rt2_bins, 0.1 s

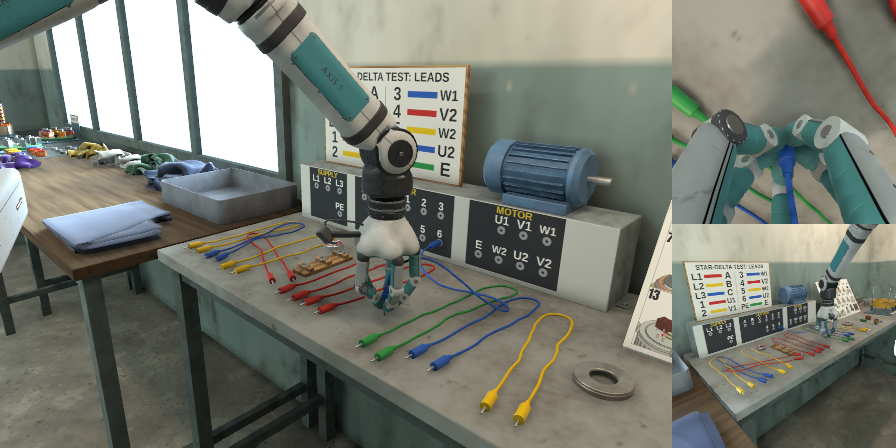R 673 -30 29, 0 -1 -100, 98 18 -1, 8, tips 0 -11 141, 11 -4 145, 9 10 143, -8 9 142, -10 -3 146. Camera 290 -667 403, 40 86 -31, 91 -42 -1

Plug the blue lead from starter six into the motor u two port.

0 129 128 134 128 128 128 249 128 128 128 128 128 128 128 128 128 128 128 128 128 128 128
